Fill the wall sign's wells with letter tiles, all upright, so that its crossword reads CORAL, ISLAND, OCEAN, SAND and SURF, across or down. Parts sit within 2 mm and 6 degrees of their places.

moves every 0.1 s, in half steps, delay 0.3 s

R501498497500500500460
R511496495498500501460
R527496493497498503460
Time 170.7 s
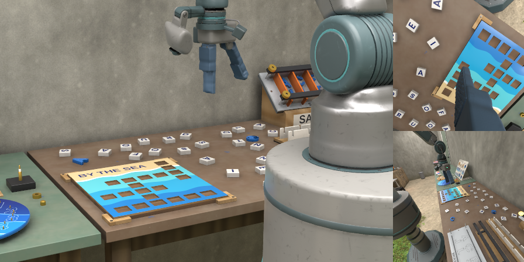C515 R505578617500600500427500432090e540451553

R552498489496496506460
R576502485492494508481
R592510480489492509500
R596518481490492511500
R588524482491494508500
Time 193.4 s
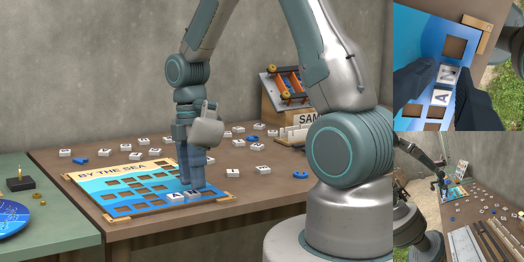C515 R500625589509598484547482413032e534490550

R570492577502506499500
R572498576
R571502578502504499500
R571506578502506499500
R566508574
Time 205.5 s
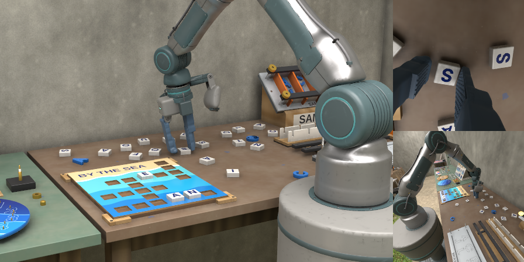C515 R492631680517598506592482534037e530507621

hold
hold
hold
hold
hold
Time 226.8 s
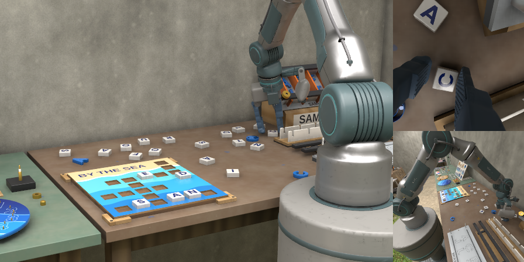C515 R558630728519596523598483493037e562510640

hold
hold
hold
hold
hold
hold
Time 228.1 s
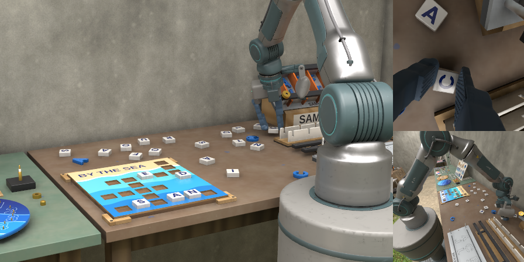C515 R558626726519596522598483492028e562507637

R439488424500518500500
R434486417500520500500
R431488416500520500500
R431488414498522501500
R431490414498522501500
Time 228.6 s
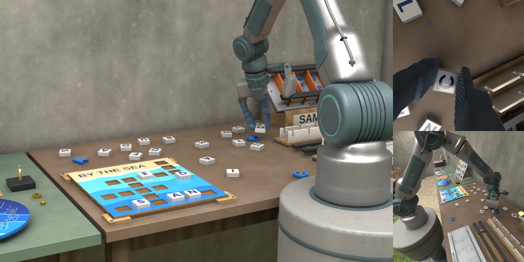C515 R544623710522595521596483478028e555500628

R430490413498522501500
R429490415498520501500
R429492415498520501500
R428492413498522501500
R428494413498522501500
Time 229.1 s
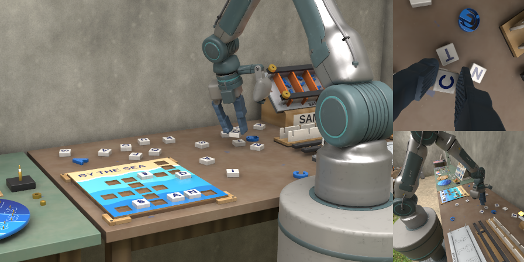C515 R525621687525595516590483460028e546496617

R429494415498520501500
R429494415498520501500
R429496415498522501500
R427498416498522501500
R427498416498522501500
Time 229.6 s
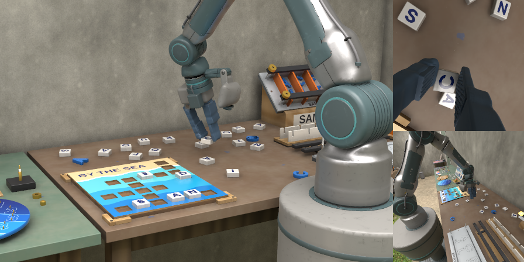C515 R506620665528595511580483443028e537494607

R428498413498522501500
R429502415498520501500
R427504416499520503500
R427504416499522503500
R430504417498522501500
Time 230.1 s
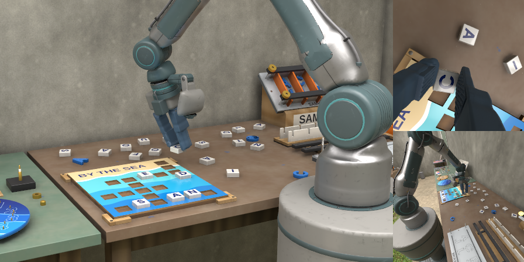C515 R486620642530595505567483428028e527496599

R431506421498520501500
R435508425499518503500
R446508436497516503500
R457510451496514502500
R472510471498510501500
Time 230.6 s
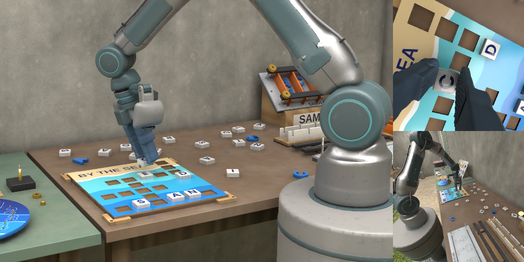C515 R467622620530595500553483417028e516501592

R486506482
R495500493
hold
hold
hold
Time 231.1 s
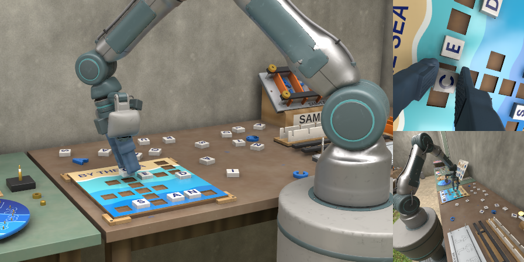C515 R460624612530595497547483413028e512504589

hold
R504496500
R505496502
hold
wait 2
R507504501498500501500
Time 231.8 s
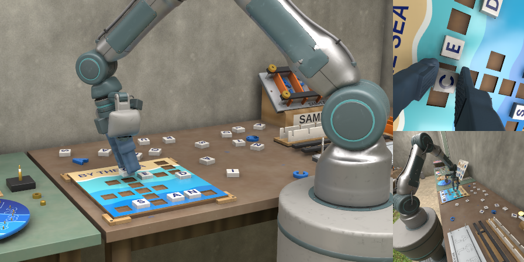C515 R460624613530595497547483413028e512504590

R511508504496500502500
R511510504
R505510502
R502510499
R502510499
R502506499
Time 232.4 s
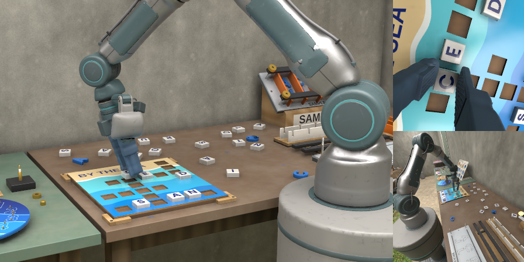C515 R462627614529596495547481414028e512505591

R504504498
hold
hold
R503500501
hold
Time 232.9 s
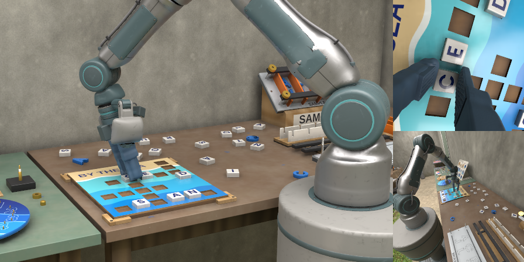C515 R461629613529596495547481414028e511506591

hold
R503498501
R502498499501500502510
R502498499501500502505
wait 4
R503482501
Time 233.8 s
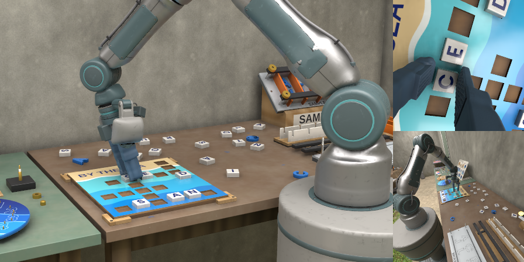C515 R461629613528596495547482414032e511505591

R503470503
R504472514498500501500
R502482530499502503504
R501486552497504503500
R500482572498506505500
R500484587498508505500
